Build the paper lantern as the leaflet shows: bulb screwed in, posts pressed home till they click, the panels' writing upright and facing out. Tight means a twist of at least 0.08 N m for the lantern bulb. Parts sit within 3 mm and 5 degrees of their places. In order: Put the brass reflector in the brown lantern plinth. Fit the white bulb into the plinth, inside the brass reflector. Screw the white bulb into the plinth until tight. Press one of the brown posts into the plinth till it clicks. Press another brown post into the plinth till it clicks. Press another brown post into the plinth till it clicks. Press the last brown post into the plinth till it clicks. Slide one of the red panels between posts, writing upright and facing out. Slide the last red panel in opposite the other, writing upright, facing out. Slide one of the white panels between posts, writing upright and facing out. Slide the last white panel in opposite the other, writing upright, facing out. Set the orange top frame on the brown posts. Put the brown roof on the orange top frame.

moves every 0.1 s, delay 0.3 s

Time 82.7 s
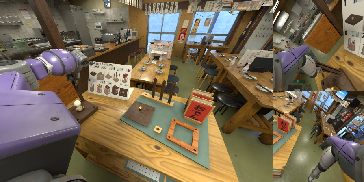C536 R625549237500600500565500576096t515488623i521606624m504606625r487607622e598531150 L390587388487597478588501452003t513464622i516436625m507455563r490457556e405533312 E540537

Lt500500499i500497500
L499501500t501509501i500494501m500500502r500501504
L498492500t502512502m500501509r500502506
L498481500i500498501m499501508r500502507
L500473500500501499500t501504501i500501500m499501509r500501505
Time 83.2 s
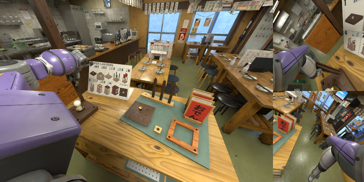C536 R625549237500600500565500576096t515488623i521606624m504606625r487607622e598531150 L390588388487597478588501452010t513468622i515430625m507455562r490458557e405533312 E540537

L504471500500503499500i500502500m500500505r500500504
L514473501501507500500m500500502
L525477502502511500500m500499501
L539483503502514499500
L547488504501515498500
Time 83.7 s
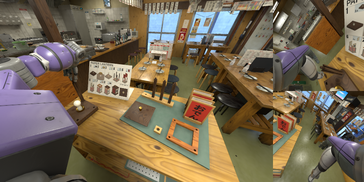C536 R625549237500600500565500576096t515488623i521606624m504606625r487607622e598530150 L391577388487597479586500450020t514477624i515429625m506457574r490459565e404531311 E540537

L552493505501516498500
L553497505502516498500
L554499505502517497500
L554500505501517497500
L554501505501517497500
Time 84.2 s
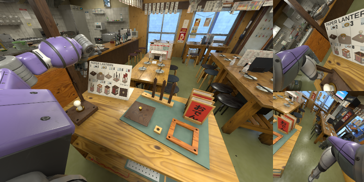C536 R625549237500600500565500576096t515488623i521606624m504606625r487607622e598530150 L416570390484598486568501427020t515477624i515429625m506456574r490459566e405531312 E540537

L554503505501517498500
L554503505501517498500
L554503505501516497500
L553504505501516497500e519508513
L552504505501517497500e520506513
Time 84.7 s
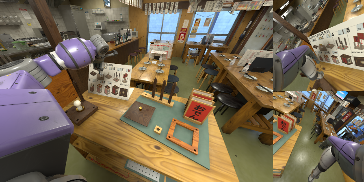C536 R625549237500600500565500576096t515488623i521606624m504606625r487607622e598530150 L444570393485599493543500410020t515477624i515429625m506456574r490459566e412536318 E540537

L554504505501517497500
L552505505500516497500
L553505505500517497500
L552505505500517497500
L553505505500517497500
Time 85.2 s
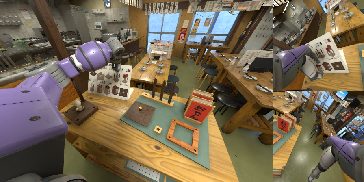C536 R626549237500600500565500576096t515488623i521606624m504606625r487607622e598531150 L473573396489599498514500401020t515477624i515429625m506456574r490459566e424541325 E540537

L553504505500516497500
L552504505500516497500
L553505505500517497500e533502509
L552504505500517497500
L553503506500516497500
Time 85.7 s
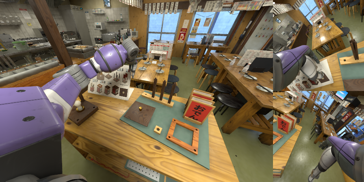C536 R626549237500600500565500576096t515488623i521606624m504606625r487607622e598531150 L498575398493600500487499401020t515477624i515429625m506456574r490459566e436544330 E540537

L552503505499516497500
L549502505499515497500
L540501504500513498500
L531501503500510498500
L517500502
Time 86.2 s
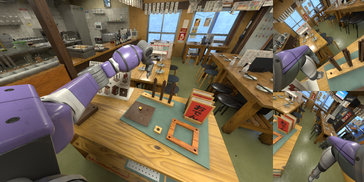C536 R625549237500600500565500576096t515488623i521606624m504606625r487607622e598531150 L526577400498600500458499409020t515477624i515429625m506456574r490459566e456545334 E540537

hold
hold
L499500500500500500500
hold
hold
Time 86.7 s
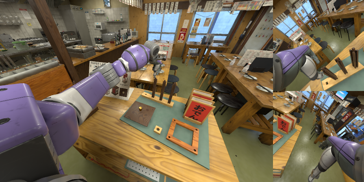C536 R625549237500600500565500576096t515488623i521606624m504606625r487607622e598531150 L537577402500600500448500415020t515477624i515429625m506456574r490459566e468544334 E540537

hold
L500512500
L501523500501500500500
L501527500
L500522500
L500513500
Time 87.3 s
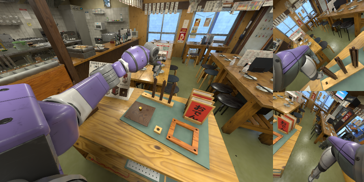C536 R626549237500600500565500576096t515488623i521606624m504606625r487607622e598531150 L537581402500600500448500415020t515477624i515429625m506456574r490459566e468547333 E540537

L500505500
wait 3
Lt501497500i500504500
hold
Lt500497500i499504500
Lt500497500i500504500
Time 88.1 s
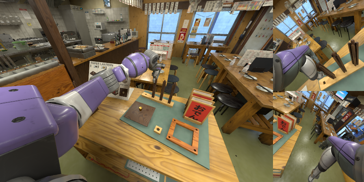C536 R625549237500600500565500576096t515488623i521606624m504606625r487607622e598531150 L537587401500600500447500415019t515477624i515429625m506456574r490459566e467549333 E540537

Li500504500
Lt500497501i500505500
Li500505500
Lt500496500i501505500
Lt500495500i501505500
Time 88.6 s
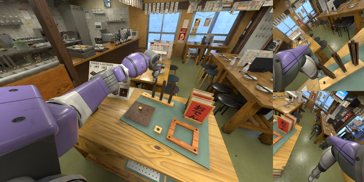C536 R625549237500600500565500576096t515488623i521606624m504606625r487607622e598531150 L537587401500600500447500415012t515473624i515435625m506456574r490459566e467549333 E540537

Lt500493498i501506498
Lt502482494i503517493m500500497r500500498
Lt503471488i505527487r500500497
Lt503470487i505528486m500500497r500500497
Lt503470487i505529486m500500497r500500497
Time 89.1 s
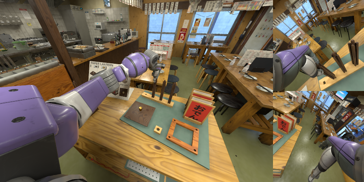C536 R625549237500600500565500576096t515488623i521606624m504606625r487607622e598531150 L537587402500600500447500415008t515470625i516439626m506456574r490459566e467549333 E540537

Lm500500497r500500497
Lt504471488m500500497
Lm500500497r500499497
L500494500
L500483500m500500497r500499497
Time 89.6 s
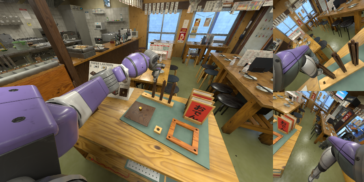C536 R625549237500600500565500576096t515488623i521606624m504606625r487607622e598530150 L537587402500600500447500415005t515468624i516441625m506456569r490459561e467549333 E540537

L498474500500502500500
L494470500500505500500m500500497r500499498
L485468500500509500500e486484504
L474464500499514500500
L463464500499517500500
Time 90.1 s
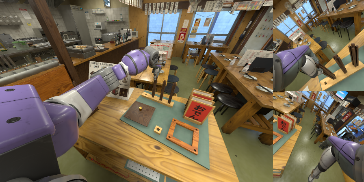C536 R625549237500600500565500576096t515488623i521606624m504606625r487607622e598531150 L536580402500600501446500416005t515468624i516441625m506456565r490458557e467546333 E540537

L457465499500519500500
L454468499500519500500
L452471499499519500500
L452475500499519500500
L451478500500519500500
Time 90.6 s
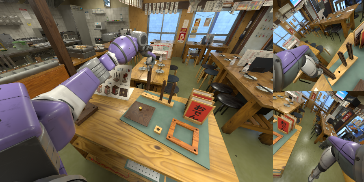C536 R625549237500600500565500576096t515488623i521606624m504606625r487607622e598530150 L519562401500600501425500434005t515468624i516441625m506456563r490457556e453538334 E540537

L455484500500517500500
L462491499499513500500
L475496499499509500500
L489499500500504501500
Lt505471488m500499499
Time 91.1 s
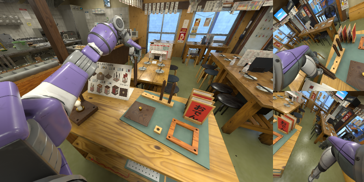C536 R625549237500600500565500576096t515488623i521606624m504606625r487607622e598530150 L497551401501600500409501459005t515468624i516441625m506456563r490457556e446533334 E540537

hold
hold
hold
hold
B500500506
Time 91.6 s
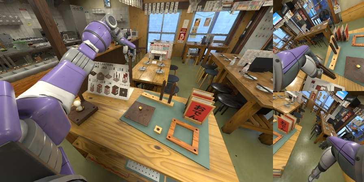C536 R625549237500600500565500576096t515488623i521606624m504606625r487607622e598530150 L490550401500600500406500467005t516468624i516441625m506455563r490457556e445531333 E540537

L500500500 B500500518
B500499531
B500499544
B500499554
B500499564
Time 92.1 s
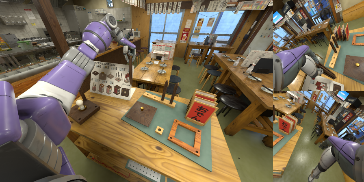C536 R625549237500600500565500576096t515488623i521606624m504606625r487607622e598530150 L490550401500600500406500467006t516468624i516441625m506455562r490457556e445531333 E540537

B500498570
B501498577
B501498580
B500499580
B500499578
